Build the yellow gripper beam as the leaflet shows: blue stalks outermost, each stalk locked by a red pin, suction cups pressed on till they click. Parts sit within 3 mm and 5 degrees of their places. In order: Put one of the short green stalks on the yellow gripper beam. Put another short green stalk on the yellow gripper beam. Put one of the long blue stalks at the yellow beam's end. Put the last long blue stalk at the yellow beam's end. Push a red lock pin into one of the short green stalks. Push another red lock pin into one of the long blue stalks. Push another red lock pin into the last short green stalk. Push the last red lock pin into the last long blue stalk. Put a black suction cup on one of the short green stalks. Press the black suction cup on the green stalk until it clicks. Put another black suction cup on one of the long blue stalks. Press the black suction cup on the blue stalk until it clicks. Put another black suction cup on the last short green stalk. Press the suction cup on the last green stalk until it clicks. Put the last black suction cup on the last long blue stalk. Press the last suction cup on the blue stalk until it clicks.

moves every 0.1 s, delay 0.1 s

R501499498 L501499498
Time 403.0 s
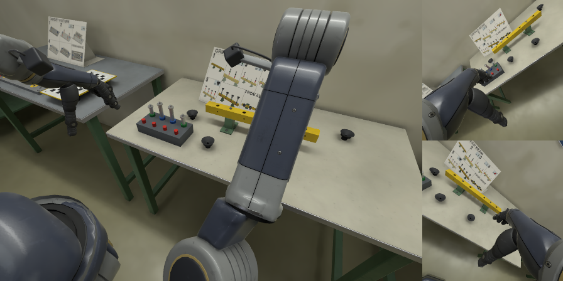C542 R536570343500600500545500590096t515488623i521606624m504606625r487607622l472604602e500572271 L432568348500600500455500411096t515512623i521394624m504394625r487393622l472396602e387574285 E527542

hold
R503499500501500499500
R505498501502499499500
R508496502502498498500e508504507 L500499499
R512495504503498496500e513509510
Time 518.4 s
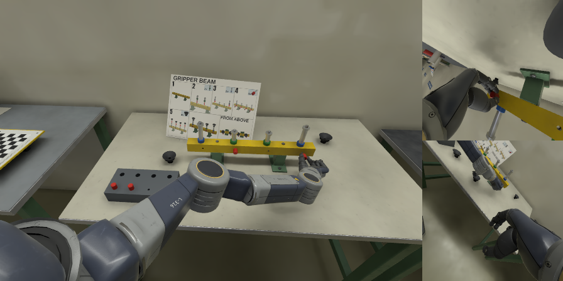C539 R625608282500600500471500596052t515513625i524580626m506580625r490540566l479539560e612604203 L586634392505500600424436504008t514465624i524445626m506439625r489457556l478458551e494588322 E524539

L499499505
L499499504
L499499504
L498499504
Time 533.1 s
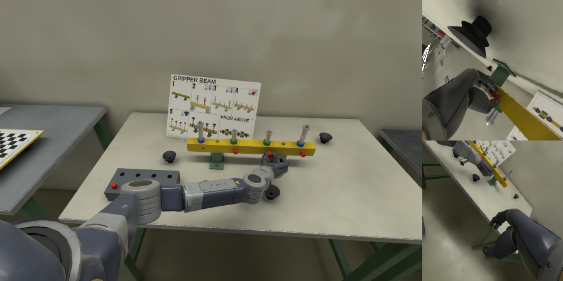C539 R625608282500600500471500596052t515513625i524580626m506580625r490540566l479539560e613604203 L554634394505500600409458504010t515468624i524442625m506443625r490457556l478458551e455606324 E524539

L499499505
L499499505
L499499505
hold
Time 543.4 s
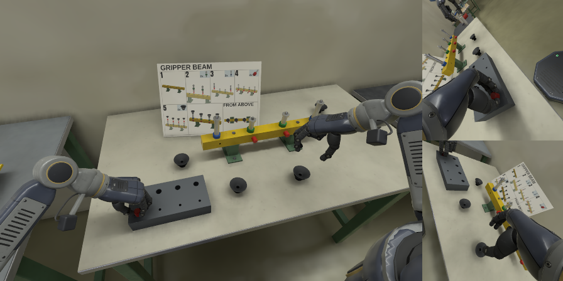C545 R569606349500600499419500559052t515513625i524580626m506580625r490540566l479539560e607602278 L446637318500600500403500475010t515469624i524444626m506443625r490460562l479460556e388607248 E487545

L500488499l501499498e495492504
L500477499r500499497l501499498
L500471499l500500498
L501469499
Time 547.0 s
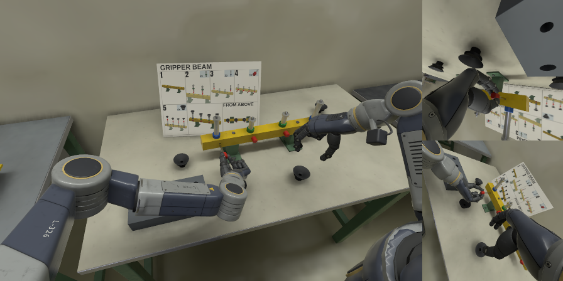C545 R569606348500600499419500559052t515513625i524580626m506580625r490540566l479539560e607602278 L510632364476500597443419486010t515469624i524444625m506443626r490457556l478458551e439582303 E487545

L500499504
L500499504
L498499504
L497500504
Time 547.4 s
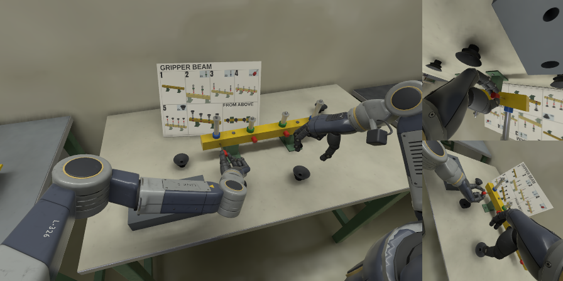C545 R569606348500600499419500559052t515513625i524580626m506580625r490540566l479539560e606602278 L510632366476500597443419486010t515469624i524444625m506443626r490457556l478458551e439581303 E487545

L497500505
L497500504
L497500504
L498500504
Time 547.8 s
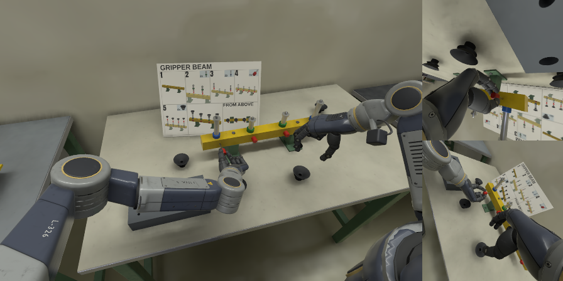C545 R569606348500600499419500559052t515513625i524580626m506580625r490540566l479539560e607602278 L509632368475500597443419486010t515469624i524444625m506443626r490457556l478458551e438581303 E487545

L498500504
L497500504
L497500504
L498500505
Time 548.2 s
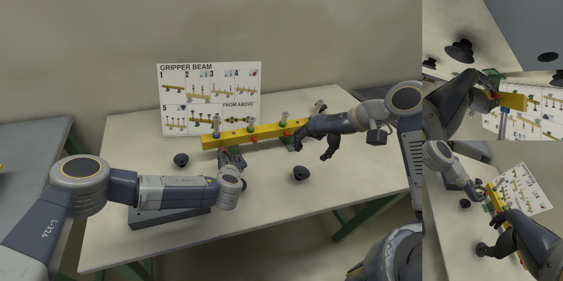C545 R569606348500600499419500559052t515513625i524580626m506580625r490540566l479539560e607602278 L508632370475500597443419485010t515469624i524444625m506443626r490457556l478458551e438582303 E487545

L498500505
L498499504
L498499504
L498500505
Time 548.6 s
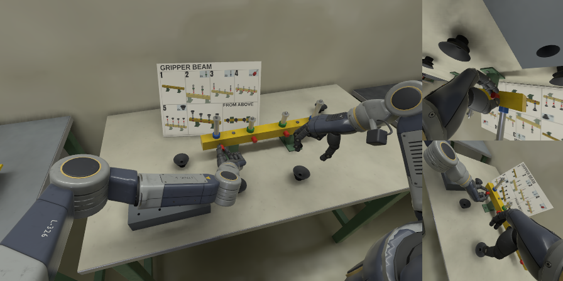C545 R569606349500600499419500559052t515513625i524580626m506580625r490540566l479539560e607602278 L508632373475500597443419485010t515469624i524444625m506443626r490457556l478458551e438581303 E487545

L498500505
L498500504
L498500505t502486496i499506498m499507497
L498500504t502484495i499507498m499508497
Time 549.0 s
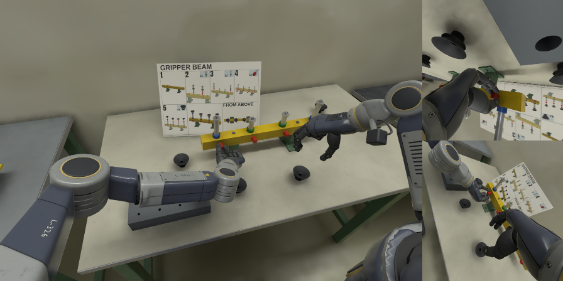C545 R569606349500600499419500559052t515513625i524580626m506580625r490540566l479539560e607602278 L507632376475500597443419485010t515469624i524445625m506443625r490457556l478458551e438581303 E487545

Lt502483494m500508496
hold
hold
R503511504500495500500t500493500i500507500m500508500 L498500501t501490497i499503498m499505498
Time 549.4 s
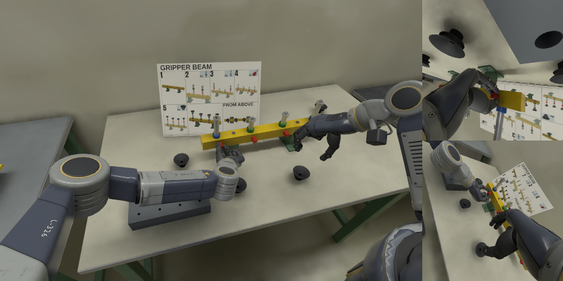C545 R569606349500600499419500559052t515513625i524580626m506580625r490540566l479539560e607602278 L507632376476500597443419486009t515469624i524446625m507444625r490457556l478458551e438581303 E487545

R508524509500490500500t500484500i500515500m500516500 Lt500499500i499500500m499500500
R512535514500486500500 Lt500501500i500498500m500499500
R514541516501484500500 Lt500502500i500497500m500497500
R513542516501484500500 Lt500503500i500496500m500496500
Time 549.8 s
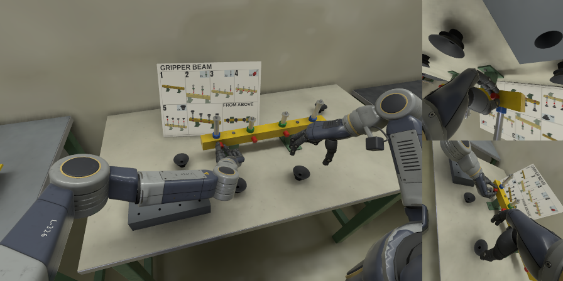C545 R574621354500600499409500542082t515498625i524595626m506595625r490540566l479539560e604605280 L507633376476500597443419486013t515471624i524444625m506442625r490457556l478458551e438581303 E487545

R512540514501486500500e496499510 L499499499t500506500i500490500m500490500r500501502l500501501
R508533508501490499500e497500506 L499498496t500516500i500482500m500484500r500501504l501502503
R504525503501495499500e497503503 L500499493t500523499i500479500m500482500l501502505
R501514500 L502499486t500512500r500501506l500501505
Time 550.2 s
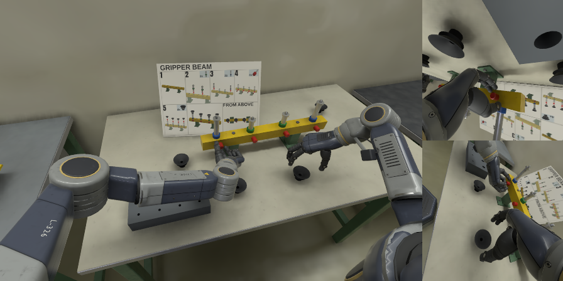C545 R578636359500600500404500527083t515497625i524595626m506596625r490540566l479539560e602605282 L507633375475500597443419486046t515486624i524425625m506425625r490459560l479460554e438581303 E487545

L503499479500499499500t500501500i500494500l500500502e500499500
R499499498500500500500 L494496474498496496500r500501505l500500502
L482493471496493492500t500496500r500500502l500500502
L468491473494489487500r500500502l501501502
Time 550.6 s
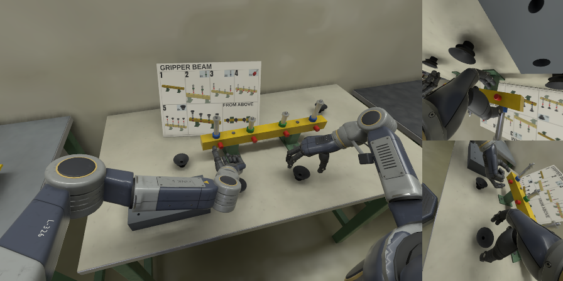C545 R578637359500600500404500527083t515497625i524595626m506596625r490540566l479539560e602606282 L504631365471505595439422485053t515488624i524419625m506420625r490460565l478461558e433582302 E487545

L458489476493486484500t500499500l500500501
L454488477493485483500l500500501e457505485
L453488477492484483500l500500501e457504482
R500499499 L453487478492484483500e457505478
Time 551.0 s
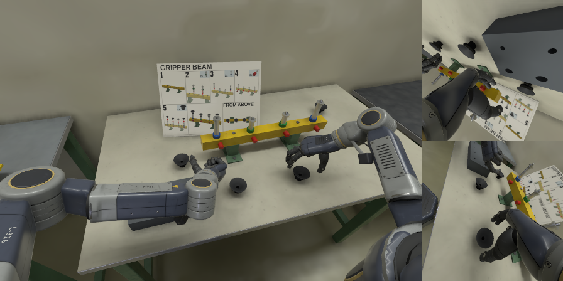C545 R578637359500600500404500527083t515497625i524595626m506596625r490540566l479539560e602606282 L485627354455525586425438478052t515487624i524419625m506420625r490460566l478461559e415584295 E487545

L453487478492484483500e458507473
L453487478492484482500e458506468
L452487478492484482500
L452488478492484483500
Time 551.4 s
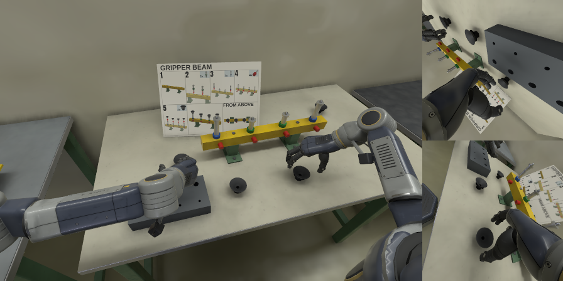C545 R578637359500600500404500527083t515497625i524595626m506596625r490540566l479539560e602606282 L464623344447548570417456466052t515487624i524419625m506420625r490460566l479461560e396587281 E487545

L452488478492484483500
L452488478492485483500
L451488478492485483500e471501449
L450488478492484483500
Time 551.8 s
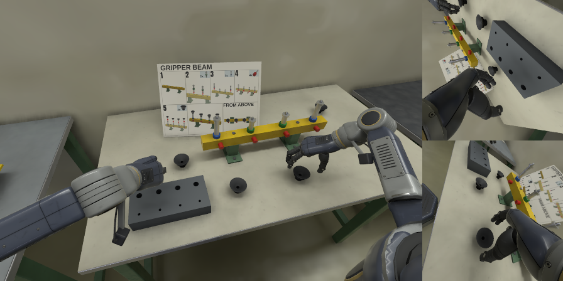C545 R578637359500600500404500527083t515497625i524595626m506596625r490540566l479539560e602606282 L446619335447566553416471453052t515487624i524419625m506420625r490460566l479461560e385589266 E487545

L451488479492484483500
L451488479492485483500
L451488479492485483500
L451489478492485483500
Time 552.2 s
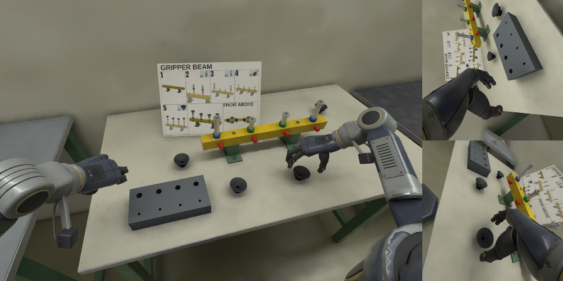C545 R578637359500600500404500527083t515497625i524595626m506596625r490540566l479539560e602606282 L423614323459586530425488435052t515487624i524419625m506420625r490460566l479461560e377590236 E487545

L451489478492485483500e500500460
L450489478491485483500e501498467
L450489478491485483500e502497473
L451490479492485483500e502496478
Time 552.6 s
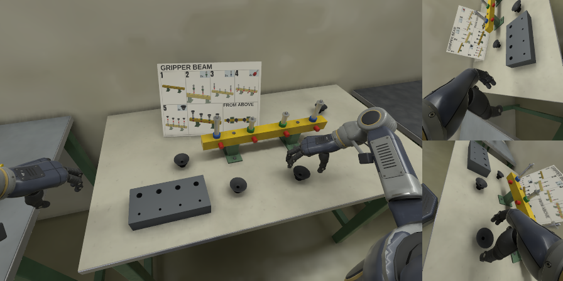C545 R578637359500600500404500527083t515497625i524595626m506596625r490540566l479539560e602606282 L402610313479597512440497420052t515487624i524419625m506420625r490460566l479461560e378591220 E487545

L453490479492486484500e501495483
L461492482493488487500e500495489
L471495487495491490500e499495494
L485497493
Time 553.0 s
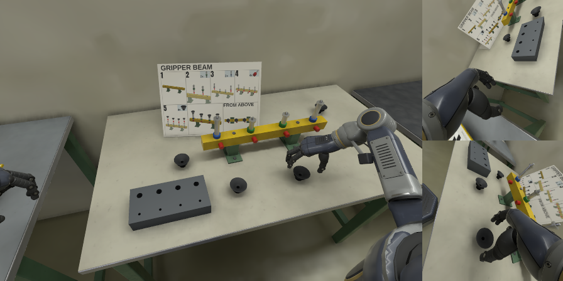C545 R578637359500600500404500527083t515497625i524595626m506596625r490540566l479539560e602606283 L385607305499600501455500411052t515487624i524419625m506420625r490460566l479461560e378589214 E487545

L496499497499499499500
hold
hold
hold
L500499499
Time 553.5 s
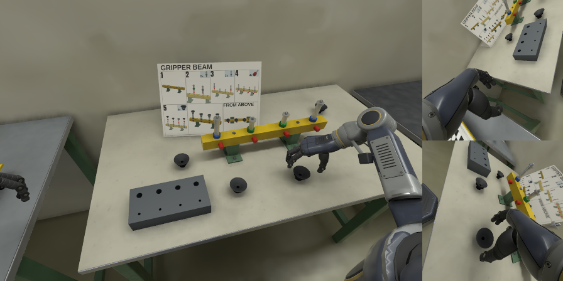C545 R578637359500600500404500527083t515497625i524595626m506596625r490540566l479539560e602606282 L384606304500600500455500410052t515487624i524419625m506420625r490460566l479461560e378589214 E487545

hold
R499499500 L501499499
hold
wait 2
R501507498t500503500i500496500m500495500
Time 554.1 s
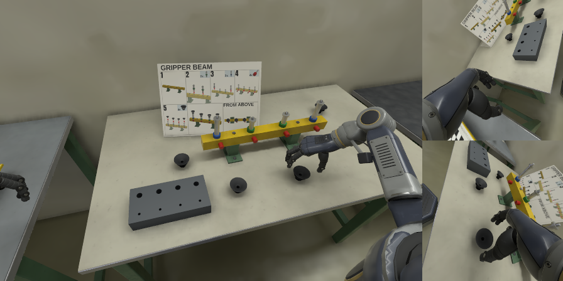C545 R578637360500600500404500527083t515497625i524595626m506596625r490540566l479539560e602606283 L384606304500600500455500410052t515487624i524419625m506420625r490460566l479461560e378588214 E487545

R501513498
R501515498t500503500i500496500m500495500
R500514499t500503500i500496500m500495500
R500513499i500496500m500495500
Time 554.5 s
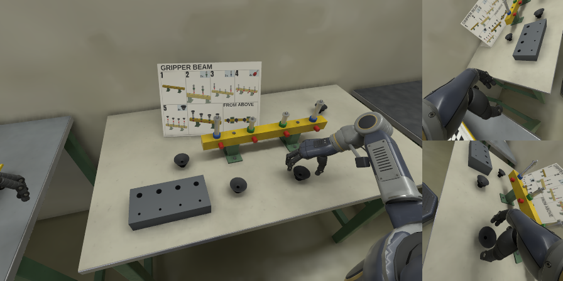C545 R578642359500600500404500527074t515501625i524591626m506590625r490540566l479539560e601608282 L384606304500600500455500410052t515487624i524419625m506420625r490460566l479461560e378588214 E487545

R500511499t500502500i500496500m500495500
R500506499t500502500i500496500m500495500
Rt500502500i500496500m500495500
Rt500502500i500496500m500495500
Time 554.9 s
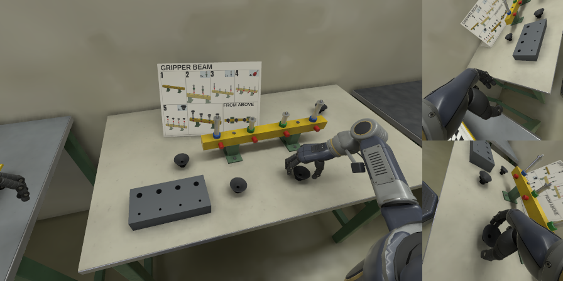C545 R578646359500600500404500527065t515504625i524585626m506583625r490540566l479539560e600609281 L384606304500600500455500410052t515487624i524419625m506420625r490460566l479461560e378588214 E487545

Rt500502500i500496500m500495500
Rt500502500i500495500m500495500
Rt500503500i500495500m500495500
Ri500495500m500495500
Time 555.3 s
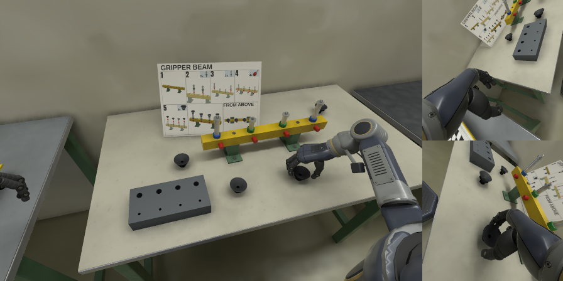C545 R578646359500600500404500527057t515506625i524580626m506577625r490540566l479539560e600609281 L384606304500600500455500410052t515487624i524419625m506420625r490460566l479461560e378588214 E487545

Rt500503500i500495500m500495500
Rt500503500i500495500m500495500
Rt500503500i500494500m500495500
Rt500504500i500494500m500499500
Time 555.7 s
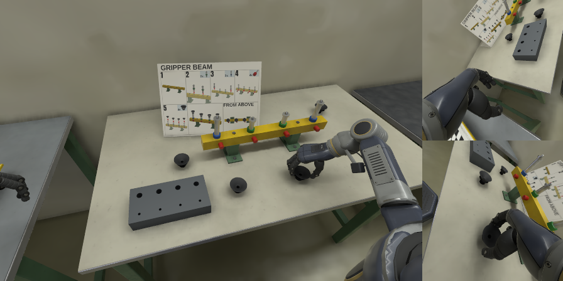C545 R578646359500600500404500527047t515510625i524573626m506571625r490540566l479539560e600609281 L384606304500600500455500410052t515487624i524419625m506420625r490460566l479461560e378588214 E487545

Rt500505500i500494500m500501500
Rt500500499i500497500
Rt501506499i500496499m500496499l500500499
Rt501514499i499494498m500492498r500500497l500500498
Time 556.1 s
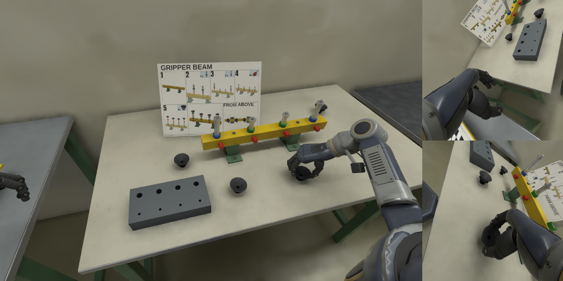C545 R578646359500600500404500527044t515511624i524569626m506571625r490540566l479539560e600609281 L384606304500600500455500410052t515487624i524419625m506420625r490460566l479461560e378588214 E487545

Rt501519498i499492498m500491497l501500497
R500498499t501517498i499492498r500500497
R500487500t501517497i499489497m500490497r500500497l501501497
R500475501i499488497r500500497
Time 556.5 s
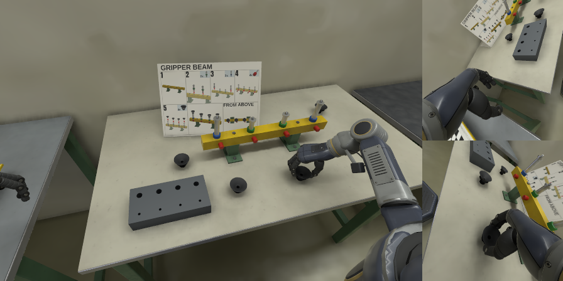C545 R578646359500600500404500527036t515516624i524568625m506567625r490540562l479539557e600608281 L384606304500600500455500410052t515487624i524419625m506420625r490460566l479461560e378588214 E487545

R500468502500501500500t501515498r500500497l500500498
R499464504501502500500i498490498m499491497r500500497l500500498e508485508
R497462509501504500500e508482511
R496462514500506500500i499492498r500501498l500501498e506481516
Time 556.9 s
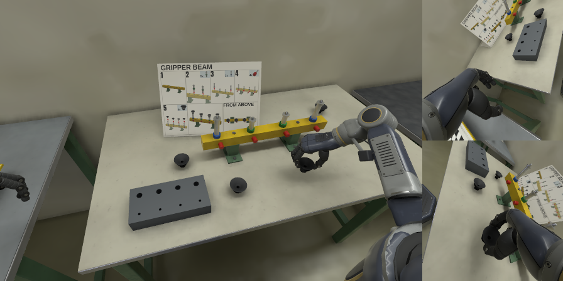C545 R578631361500600501404500529033t515517624i524565625m506565625r491540559l479540553e603602285 L384606304500600500455500410052t515487624i524419625m506420625r490460566l479461560e378589214 E487545

R493463522501508501500
R492465529502511501500
R490467534502513500500r499501499l500501499
R489470538502514500500
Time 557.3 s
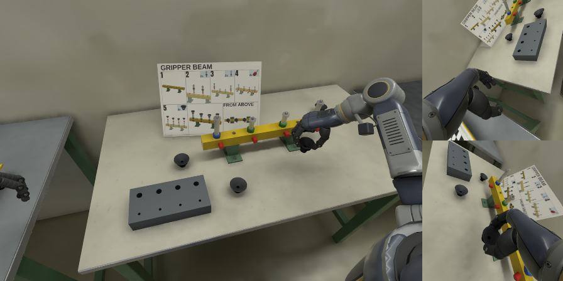C545 R574615372499600502410498543031t515518624i524564625m506565624r491541557l479540552e603594295 L384606304500600500455500410052t515487624i524419625m506420625r490460566l479461560e378588214 E487545

R489471539502515501500
R489471539503515501500r500501499e492476525
R489473538503514500500t501516497i499491498m500490497e491475523
R490477535503513500500
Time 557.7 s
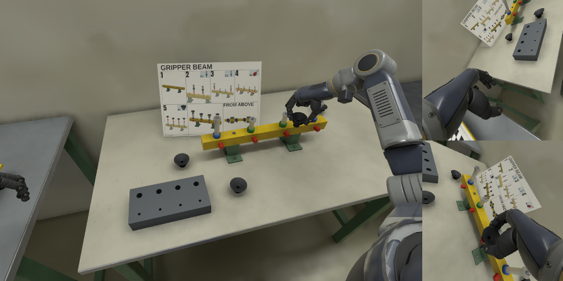C545 R569603390499600505421496561031t515519624i524564625m506564624r490542556l478541551e599583306 L384606304500600500455500410052t515487624i524419625m506420625r490460566l479461560e378588214 E487545

R493490526502510500500
R496503516502507500500
R499507507
hold
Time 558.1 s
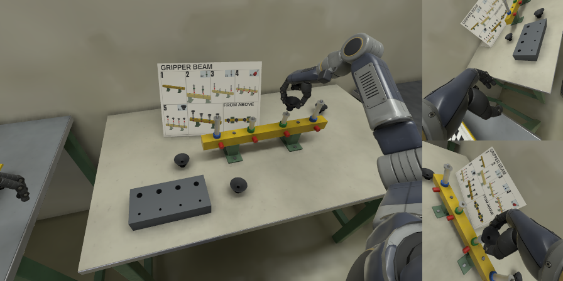C545 R566599400500600507430495571030t515518624i524564625m507564625r490542556l478541551e596580310 L384606304500600500455500410052t515487624i524419625m506420625r490460566l479461560e378588214 E487545

hold
hold
hold
hold
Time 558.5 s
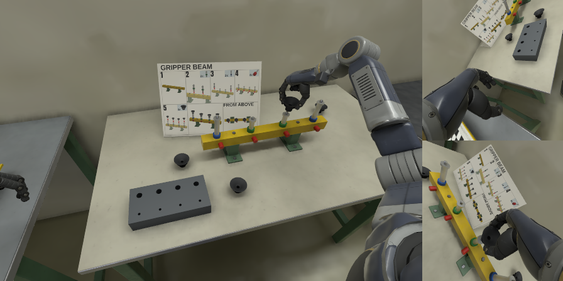C545 R566600401500600508430494571033t515516624i524564625m507564625r490542556l478541551e596581310 L384606304500600500455500410052t515487624i524419625m506420625r490460566l479461560e378588214 E487545

R499501499499500500500t502519497r500501500
R498503499497500499500
R498503500
R499503501499500500500
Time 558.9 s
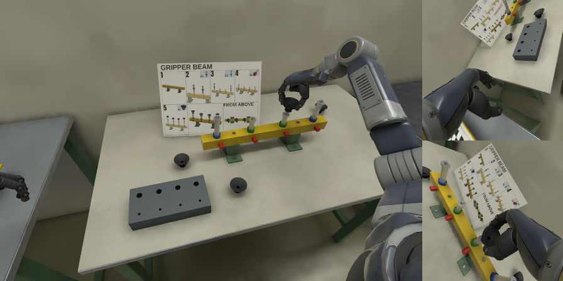C545 R566601401500600506430496571034t515515624i524564625m507564625r490543556l478541551e595581311 L384606304500600500455500410052t515487624i524419625m506420625r490460566l479461560e378588214 E487545

R500504501499500500500
R500504501
R500504500
R500504499t503521497
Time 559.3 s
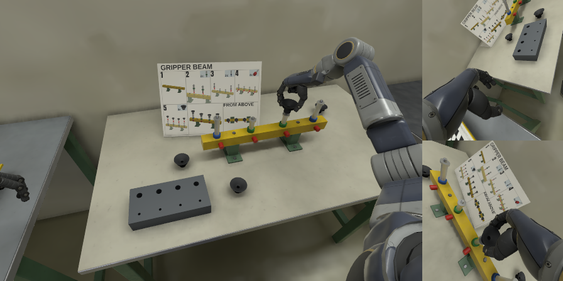C545 R565603402501600504430498572036t515514624i524566625m507565625r490543556l478541551e594581312 L384606304500600500455500410052t515487624i524419625m506420625r490460566l479461560e378588214 E487545

R500504499
R500504499
hold
R501501498
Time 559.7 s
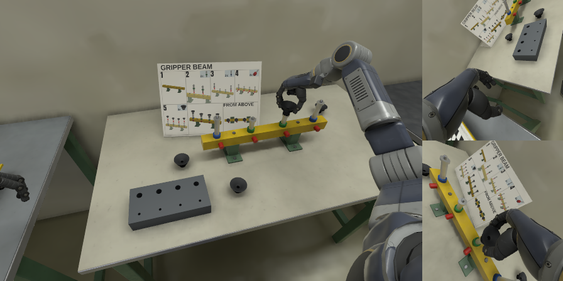C545 R565605402501600504430498572036t516514624i525566625m507564625r490543556l478541551e594582312 L384606304500600500455500410052t515487624i524419625m506420625r490460566l479461560e378588214 E487545

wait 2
Rt501516498i498492498m499493497
Rt500505500i499497500m500497500
Rt500499500i500501500m500501500
Rt500498500i501502500m500502500
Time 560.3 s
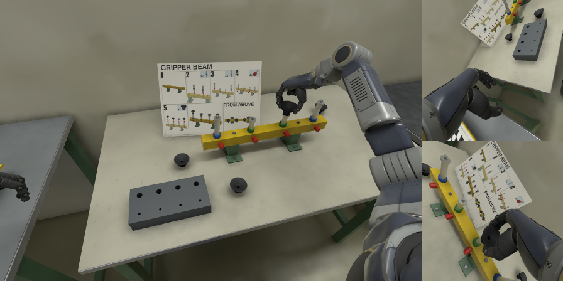C545 R565605402501600504430497572039t516512624i524567626m507565625r490543556l478541551e594582312 L384606304500600500455500410052t515487624i524419625m506420625r490460566l479461560e378588214 E487545

Rt500498500i500503500m500503500
Rt500497500i500504500m500504500
Rt500490500i500516500m500519500r500498503l500500503
R500499499i500517500m500521500r500497504l500499503
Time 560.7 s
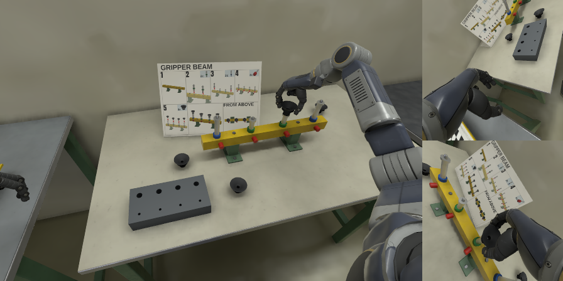C545 R565606401501600504430498572052t516507624i525575626m507574625r490542557l478541552e594582311 L384606304500600500455500410052t515487624i524419625m506420625r490460566l479461560e378588214 E487545

Rt500496501m500515500r500498506l501498506
Rt500502501m500505500r500499503
R500498499t500504500i499502500r500500502l500500503
R501491498r500500502l500500502
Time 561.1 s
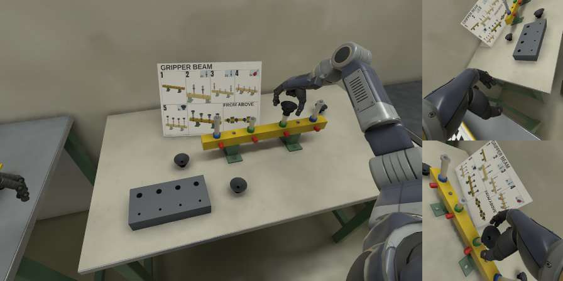C545 R565605401501600504430498572068t515504625i524587626m507588625r490540562l479539558e594582311 L384606304500600500455500410052t515487624i524419625m506420625r490460566l479461560e378588214 E487545

R502484497499500500500
R504481495498500500500r500500502
R506482492498500501500r500500502l500500501
R512488487498500501500
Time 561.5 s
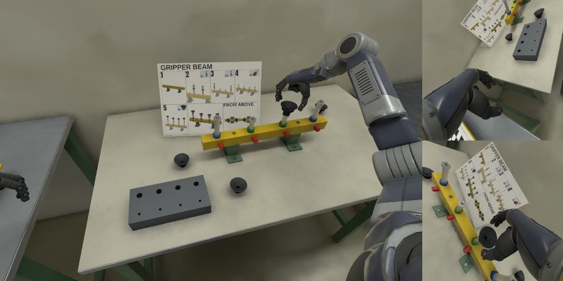C545 R567598400500600502430499572067t516506624i524588626m507588625r490540565l479539559e595578312 L384606304500600500455500410052t515487624i524419625m506420625r490460566l479461560e378588214 E487545

R516496483e512499490
R515505484499500500500
R511511488
R505513493
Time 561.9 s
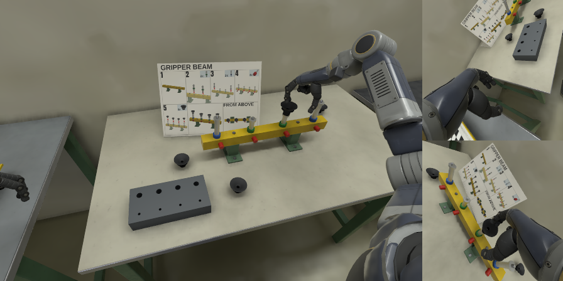C545 R573600394500600500430500572067t516506624i524588626m507588625r490540566l478539560e599580307 L384606304500600500455500410052t515487624i524419625m506420625r490460566l479461560e378588214 E487545

R502512498
R500510499
R500508499
R501509499m499500500
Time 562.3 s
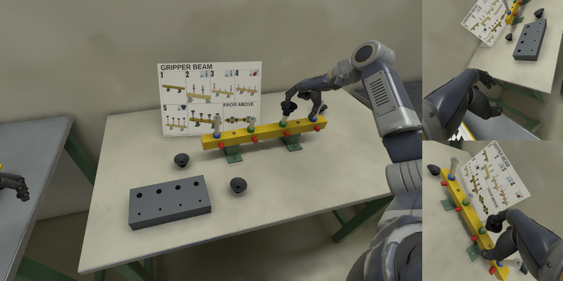C545 R573603393500600501430499572067t516506624i523588626m507588625r490540566l478539560e600583306 L384606304500600500455500410052t515487624i524419625m506420625r490460566l479461560e378588214 E487545

R501512499
R501515499i501500499
R501517499
Ri502500500m499500501
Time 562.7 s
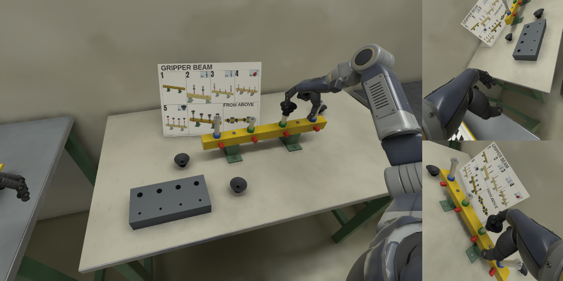C545 R573604395498600504430496572066t516506624i523587624m507587624r490540566l478539560e600584307 L384606305500600500455500410052t515487624i524419625m506420625r490460566l479461560e378589215 E487545

hold
hold
R502503499t499493500i503508501m499509502
R501490499t499492500i503510501m499512502
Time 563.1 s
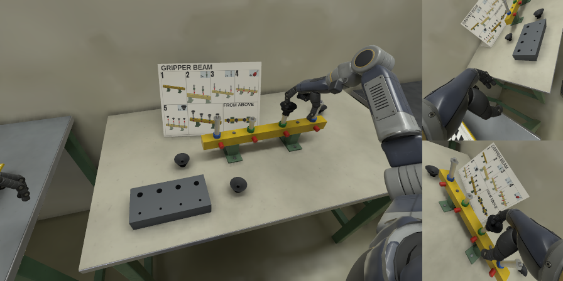C545 R573603394498600503430497572070t515504624i523589625m507589625r490540566l478539560e600584307 L384606305500600500455500410052t515487624i524419625m506420625r490460566l479461560e378589215 E487545

R498476499i503511500m499511501
R495468494498498499500i500504500m500505500e501479506
R484478482499493499500i499499500m500499499e503490500
R474495473500488499500i498497500m501497499
